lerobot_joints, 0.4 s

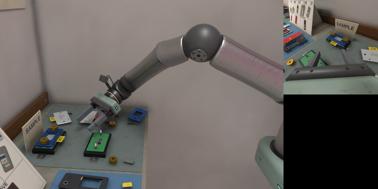R joints -3 60 -40 85 109 77 54, 735 -85 922, 63 61 -48, 70 -71 0, 71. Torso joints 515. Base. Camera 523 627 1337, 2 -92 -38, -100 -4 4
{"j1.pos": -3.2, "j2.pos": 60.1, "j3.pos": -39.8, "j4.pos": 84.5, "j5.pos": 108.7, "j6.pos": 76.5, "j7.pos": 53.8, "grip.pos": 65, "t1.pos": 515.2, "forward.pos": 0.0, "left.pos": 0.0, "turn_left.pos": 0.0}

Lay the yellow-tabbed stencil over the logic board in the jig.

{"j1.pos": -11.2, "j2.pos": 56.5, "j3.pos": -39.7, "j4.pos": 93.9, "j5.pos": 133.3, "j6.pos": 49.9, "j7.pos": 56.6, "grip.pos": 83, "t1.pos": 515.9, "forward.pos": -0.1, "left.pos": 0.0, "turn_left.pos": 0.0}
